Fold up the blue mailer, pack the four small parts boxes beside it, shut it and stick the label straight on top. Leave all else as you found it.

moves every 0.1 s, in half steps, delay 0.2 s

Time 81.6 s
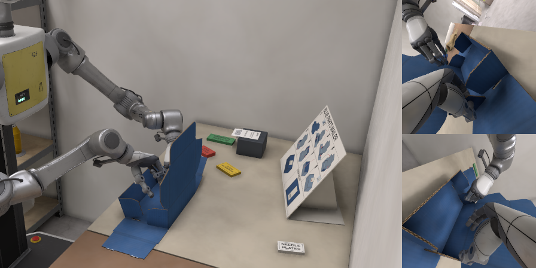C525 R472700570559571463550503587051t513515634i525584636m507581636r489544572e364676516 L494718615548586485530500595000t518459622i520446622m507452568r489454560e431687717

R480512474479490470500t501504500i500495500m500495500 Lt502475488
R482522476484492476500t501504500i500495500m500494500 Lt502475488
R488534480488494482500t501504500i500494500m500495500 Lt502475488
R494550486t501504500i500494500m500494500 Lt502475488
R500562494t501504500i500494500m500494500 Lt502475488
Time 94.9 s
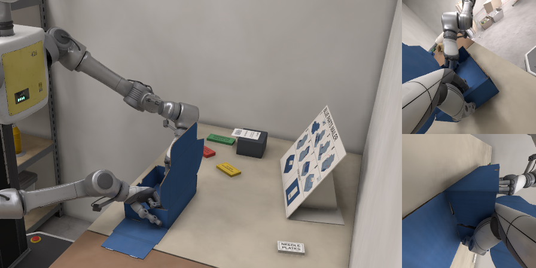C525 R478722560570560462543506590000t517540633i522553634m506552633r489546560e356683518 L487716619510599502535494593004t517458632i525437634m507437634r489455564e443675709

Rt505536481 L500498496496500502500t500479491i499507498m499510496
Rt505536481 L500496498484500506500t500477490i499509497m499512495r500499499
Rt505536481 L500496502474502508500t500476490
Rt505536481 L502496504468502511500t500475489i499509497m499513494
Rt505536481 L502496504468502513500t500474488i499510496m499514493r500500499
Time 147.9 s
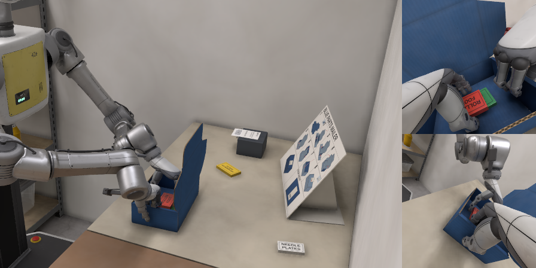C525 R469718561511599508523490597004t517540633i524561634m506560634r489547560e381642508 L481719587499597475404505526064t512490634i525409635m507409635r489408632e426693687

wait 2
L498462502498498492500t500501500i500498500m499498500r500499500
L496428502496496484500t499505500i500495500m499495500r500495500
L494412504494494480500i500494500m500494500
L496416508494494480500e512488504
L500428524496492482500e512490512
L505446544498488486500r500499500e506496522
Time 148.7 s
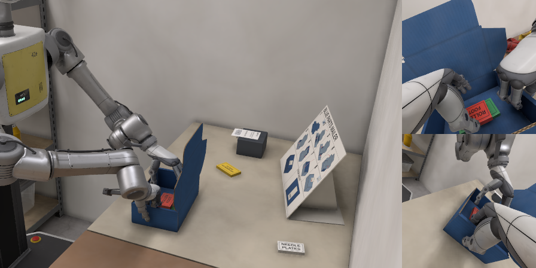C525 R468718561511599508523490597004t517540634i524561634m506560634r489547560e381642508 L481703588512595472404519522074t511494634i525403636m507403635r489404632e428692688

L509468570498482494500e499506534
L512482590500478500500e493510544
L516492604500476502500e489512552
L516494606500474502500e489512554
L516496608502474500500e487510554
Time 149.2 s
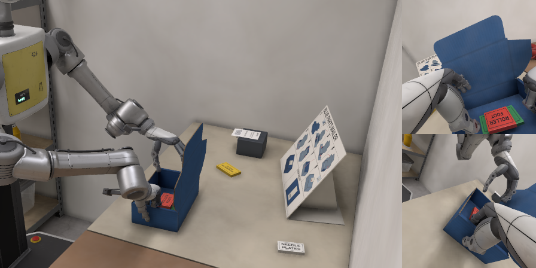C525 R469718561511599508523490597004t517540634i524561634m506560634r489547560e381642508 L484695606522594473403524506075t511495634i525403635m507403635r489403632e427694698

L516496608502474500500e487508554
L516496606502476502500e485504554
L516498606502476502500e485504552
L520498604502474502500e487502550
L524500598500474502500e489500544
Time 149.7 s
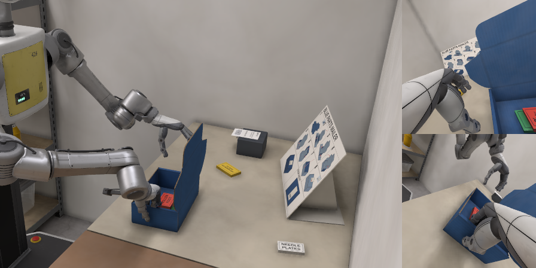C525 R469718561511599508523490597004t517540634i524561634m506560634r489547560e381642508 L489694634527594479404524484075t511495634i525403635m507403635r489403632e422696712

L534502585500476502500e495496532
L547506569500476502500e504492516
L565514547500476506500e518488496
L579518529498476508500e530482479
L590522514496478508500
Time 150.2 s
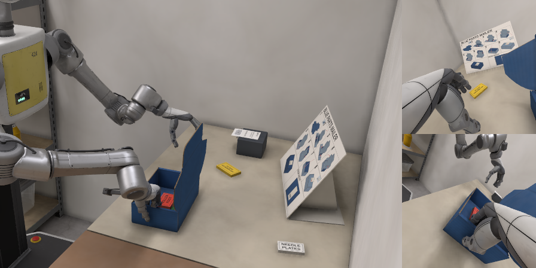C525 R468718561511599508523490597004t517540634i524561634m506560634r489547560e381643508 L500695654528595484409521464075t511495634i525403635m507403635r489403632e422695719

L600522504494478508500
L602526498494478508500
L602526498496478508500e551458443
L602526498496478506500
L596522500496480506500
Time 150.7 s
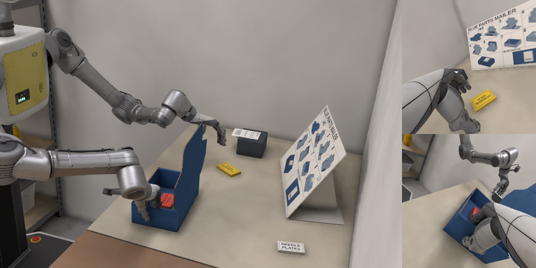C525 R469718561511599508523490597004t517540634i524561634m506560634r489547560e381642508 L526703656522596485417511445075t511495634i525403635m507403635r489403632e433687707

L560514499496488504500
hold
hold
hold
hold
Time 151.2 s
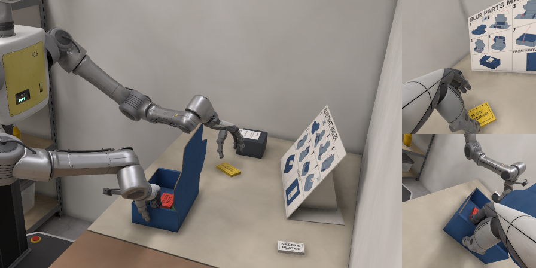C525 R469718561511599508523490597004t517540634i524561634m506560634r489547560e381642508 L539706656520597485422506438075t511495634i525403635m507403635r489403632e439681699

hold
L498498498
hold
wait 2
L498530498t500497500i500503500m500504500r500502500
L496562498498502502500t501496500i500505500m500505500r500504500
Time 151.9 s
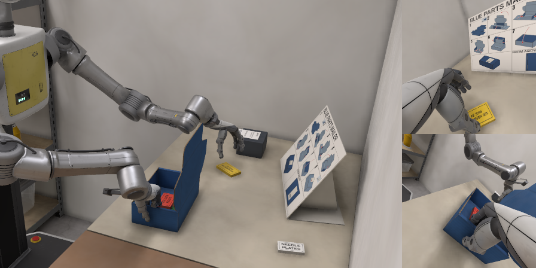C525 R469718561511599508523490597004t517540634i524561634m506560634r489547560e381642508 L539706655520597485422507438075t511495634i525403635m507403635r489403632e439681699

L496570498t501496500
L496556500498502502500t500496500m500501500r500503500
L498544500t500499500m500501500r500501500e496504496
L498536500t500498500i500502500m500501500r500501500
L498520502t500501500i500501500
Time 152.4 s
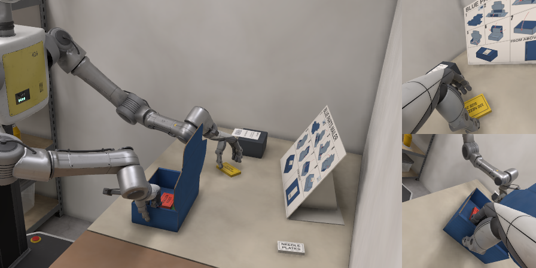C525 R469718561511599508523490597004t517540634i524561634m506560634r489547560e381642508 L538721654518597484421505439066t512490634i525408635m507407635r489407632e436684698

Lt500501500
Lt500501500
hold
hold
hold
Rm499490495 L498498502
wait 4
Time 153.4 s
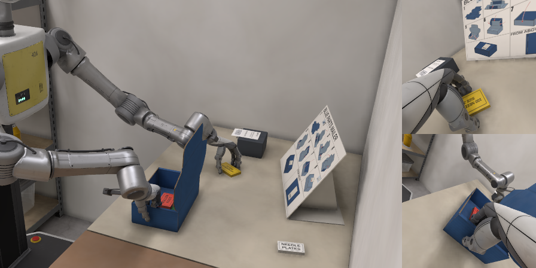C525 R469718561511599508523490597004t517540634i524561634m505560634r489547560e381642508 L538723655518597484421505439065t512490634i525409635m507408635r489408632e436685698

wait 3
L498498502t501497500i500503500m500504500r500503500
Lt501495500i500505500m500505500r500505500
Lm500505500
Lt501495500i500505500m500505500r500505500
Lt501496500i500505500m500505500r500505500
Lt501496500i500505500m500505500r500505500
Lt501496500i500505500m500505500r500506500
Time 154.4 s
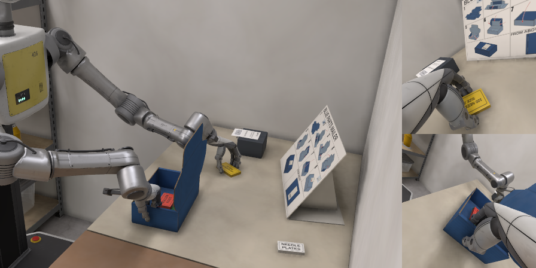C525 R469718561511599508523490597004t517540634i524561634m505560634r489547560e381642508 L538723655518597484421505439050t513483634i525417636m507416635r489415632e436685698

Lt500501500i500505500m500500499r500506500
Lt500496500i499502500m500501500r500505499
Lt501490499i499503499m500502499r500502499
Lt501484498i499505499m500504500r500502499
Lt501485498m500503499r500501500
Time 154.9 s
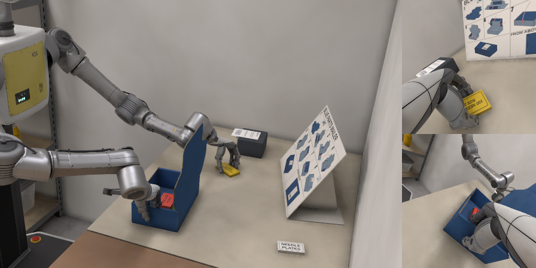C525 R469718561511599508523490597004t517540634i524561634m505560634r489547560e381642508 L538723655518597484421505439048t513483634i525419635m507418635r489419631e436685698

Lt501485498i500507499m500505499
Lt501486498
Rt503523490i499487494m501490495 Lt501486498
Rt503523490 Lt501486498
Rt503523491i498487494 Lt501486498
Rt503523490 L498480500500498498500t501486498
L498450500502498496500t501486498
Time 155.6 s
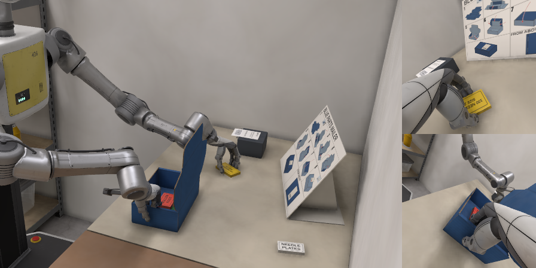C525 R469718561511599508523490597004t517540634i526560634m507560634r489547560e381642508 L538723655518597484421505439046t513482634i525419635m507418635r489418632e436685698

L496422500506498492500t500487498r500503499
L490404500510496490500t500488498i500501500m500507498
L472406501510500488500t500488498e508490514
L450424499506508490500t500488498e497504530
L426450501504516494500t500488498e479522544
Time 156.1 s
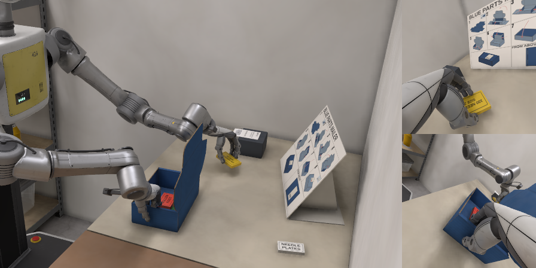C525 R469718561511599508523490597004t517540633i525560634m507560634r489547560e381642508 L537707655525596489423513437044t513481634i525423635m507418636r488418631e437683700

L406468504502522498500t500488498e463534551
L392480504502526500500t500488498e455538555
L386484504500526500500t500488498e451536555
L390486498500528500500t500488498e455532547
L400488488500528500500t499488498e461524535
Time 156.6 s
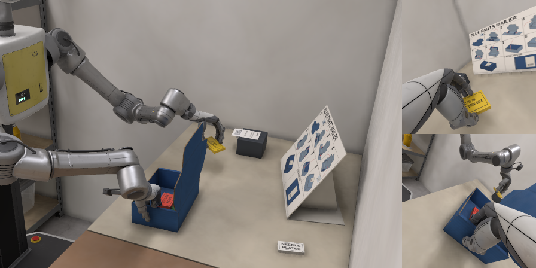C525 R469718561511599508523490597004t517540633i525560634m507560634r489547560e381642508 L512696655528595486413518454044t513481634i525423635m507418636r488418631e428691714

L413492470500526502500t499488498e474518516
L429496449500526502500t499488498
L449500427502526500500t499488498
L464504407500528500500t499488498
L474506394500526500500t499488498e517496450
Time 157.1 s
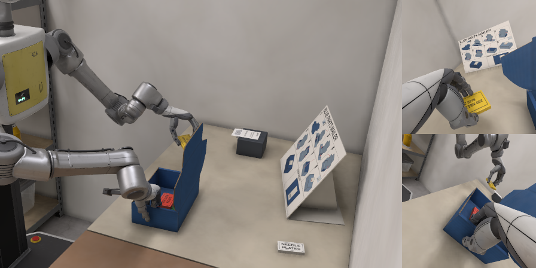C525 R469718561511599508523490597004t517540633i525560634m507560634r489547560e381643508 L493694647525595481406519473044t513481634i525423635m507418636r488418631e421696717

L478506390500526500500t499488498
L480506390500526498500t499488498
L480506388498528498500t499488498
L482506388498526498500t499488498e517488442
L482506390498526500500t499488498e519484442
